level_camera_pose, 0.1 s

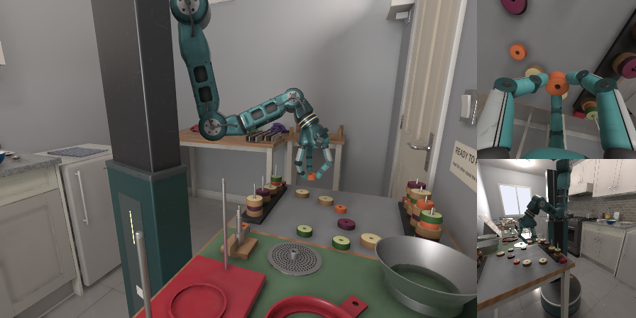R 232 251 782, 1 100 0, -82 1 57, 29, tips 0 -22 151, 21 12 152, -20 11 152. Base. Camera 1231, 0 25 97, 100 2 0
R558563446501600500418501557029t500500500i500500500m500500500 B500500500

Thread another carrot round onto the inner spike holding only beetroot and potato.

R546559453500600500422500562015t500519490i474485484m526485484
